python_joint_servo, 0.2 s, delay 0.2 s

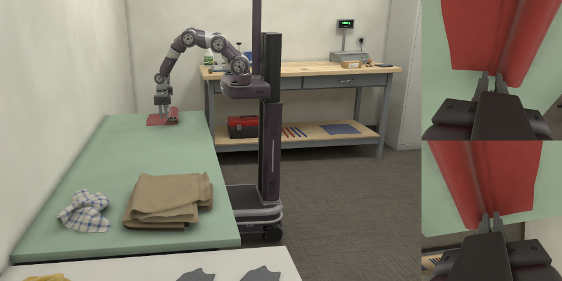R joints -11 44 21 83 0 32 -82, 501 -108 205, 1 0 -100, 100 4 1, 11. L joints -9 44 23 81 0 33 -79, 497 122 200, -2 1 -100, -100 -4 2, 18. Torso joints 717. Base. Camera 301 2228 759, -3 -95 -32, -100 4 -2
right.servo_j([-0.183, 0.771, 0.359, 1.445, -0.007, 0.556, -1.424])
right.gripper.move(0.011)
left.servo_j([-0.155, 0.764, 0.400, 1.413, -0.008, 0.578, -1.372])
left.gripper.move(0.018)
torso.move(0.717)
base.move(0.000, 0.000, 0.000)

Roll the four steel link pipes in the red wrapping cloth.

right.servo_j([-0.180, 0.801, 0.345, 1.409, -0.007, 0.577, -1.428])
right.gripper.move(0.033)
left.servo_j([-0.152, 0.797, 0.386, 1.376, -0.008, 0.598, -1.375])
left.gripper.move(0.033)
